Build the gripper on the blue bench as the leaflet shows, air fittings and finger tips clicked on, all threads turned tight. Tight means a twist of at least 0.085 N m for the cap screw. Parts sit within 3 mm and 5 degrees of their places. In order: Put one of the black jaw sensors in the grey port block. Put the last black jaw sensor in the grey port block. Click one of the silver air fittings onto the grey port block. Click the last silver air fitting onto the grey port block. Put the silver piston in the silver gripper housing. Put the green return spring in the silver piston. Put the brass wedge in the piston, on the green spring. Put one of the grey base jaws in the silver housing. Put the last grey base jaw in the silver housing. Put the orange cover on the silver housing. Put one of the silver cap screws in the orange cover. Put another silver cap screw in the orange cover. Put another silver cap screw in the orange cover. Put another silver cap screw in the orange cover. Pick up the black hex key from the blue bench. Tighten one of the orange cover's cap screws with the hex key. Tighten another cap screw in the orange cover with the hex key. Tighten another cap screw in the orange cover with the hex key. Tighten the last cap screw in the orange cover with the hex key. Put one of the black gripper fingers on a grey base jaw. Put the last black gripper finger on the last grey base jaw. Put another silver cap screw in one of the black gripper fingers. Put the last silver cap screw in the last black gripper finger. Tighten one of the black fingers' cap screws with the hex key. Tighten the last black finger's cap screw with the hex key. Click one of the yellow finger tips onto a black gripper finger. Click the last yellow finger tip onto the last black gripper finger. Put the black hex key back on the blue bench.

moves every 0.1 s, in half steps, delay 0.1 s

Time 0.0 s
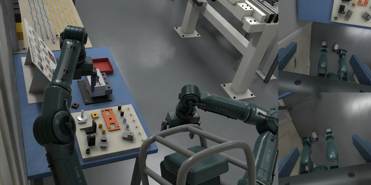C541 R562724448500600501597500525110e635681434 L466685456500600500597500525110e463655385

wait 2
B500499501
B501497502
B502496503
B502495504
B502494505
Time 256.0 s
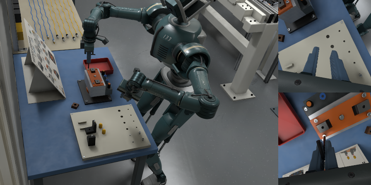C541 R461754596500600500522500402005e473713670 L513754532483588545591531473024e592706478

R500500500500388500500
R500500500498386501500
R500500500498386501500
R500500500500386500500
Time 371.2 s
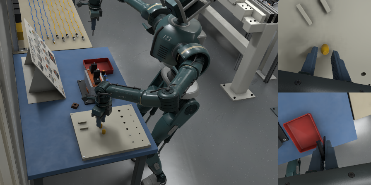C541 R460740660499600500478500598005e499708721 L488785514500600499543500590029e554710486

L500512500500500500471
hold
hold
hold
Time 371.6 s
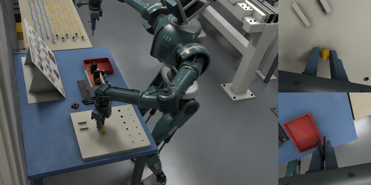C541 R460740660499600500479500598005e499708721 L488789515500600500543500590018e554712486

hold
hold
L500478500
L500452504500498500500
L494424528500492500500
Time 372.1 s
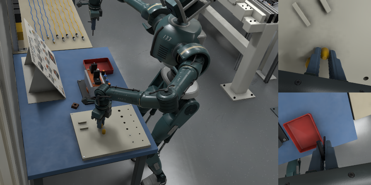C541 R460740660499600500479500598005e499708721 L488787515500600500543500590017e554711486

L487406554500484500500
L480408583500476500500e460452527
L477424600502472499500
L474432608500468500500
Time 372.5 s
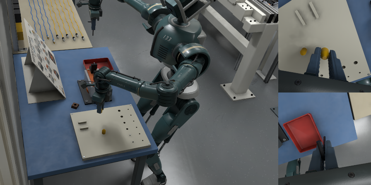C541 R460740660499600500479500598005e499708721 L485768526500600500532500595017e550703489

L475436612500466500500
L475442614502468499500
L475444617502468499500e440462571
L473446618500466500500e441460582
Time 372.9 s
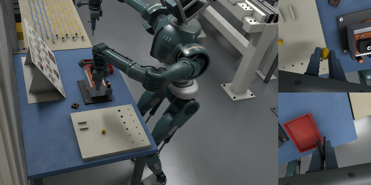C541 R460740660499600500479500598005e499708721 L480754550501600500508500600017e536696501

R500500500 L474448619501464502500e446466587
L474456619501464502500e451474593
L475466612500466500500e459478595
L480490591500474500500
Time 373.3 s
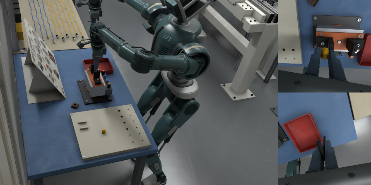C541 R460740660499600500479500598005e499708721 L474743576501600500481500598017e524688520

L486516565501482502500
L493532535501490502500
L497532511
L498522501
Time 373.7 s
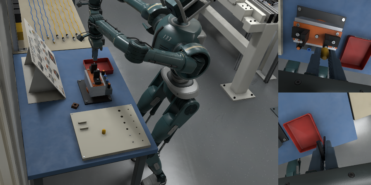C541 R460740660499600500479500598005e499708721 L471745591501600500467501594017e518689534

hold
hold
hold
L500502500
L498506501
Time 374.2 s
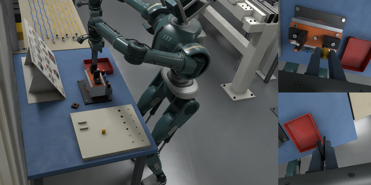C541 R460740660499600500479500598005e499708721 L471747592501600500467500594017e518690533

L498508501
L500508500
L500508500
L500506500
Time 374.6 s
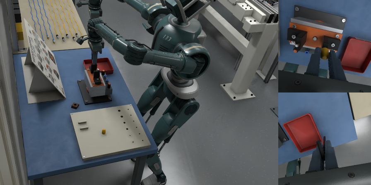C541 R460740660499600500479500598005e499708721 L470749592501600500467500594017e518691534

hold
hold
L500512500
L500520500
L499522498501500502500
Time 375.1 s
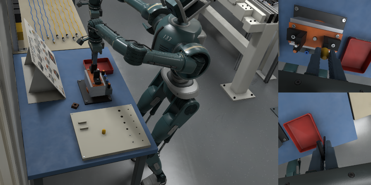C541 R460740660499600500479500598005e499708721 L471750592500600500467500594017e518691534

L497522499
L497522499
L499520498
hold
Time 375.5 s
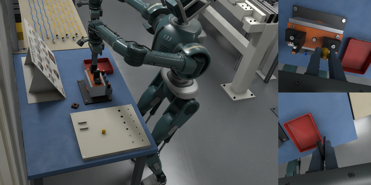C541 R460740660498600500479500598005e499708721 L471751592499600500467499594017e518692533

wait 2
L497510499
L497500499
L499498498e500490504
L500498500e500490504
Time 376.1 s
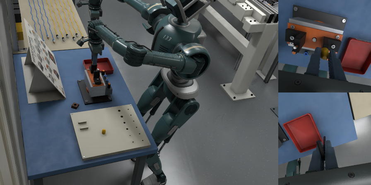C541 R460741660499600500479500598005e499708721 L470751592500600500467500594017e518692533

hold
hold
L500500500
L500500500500500500510
L500502500500500500505
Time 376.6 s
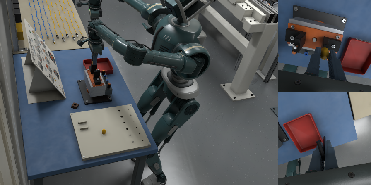C541 R460740660499600500479500598005e499708721 L470751592500600500467500594017e518691533

hold
hold
hold
hold
L500482500
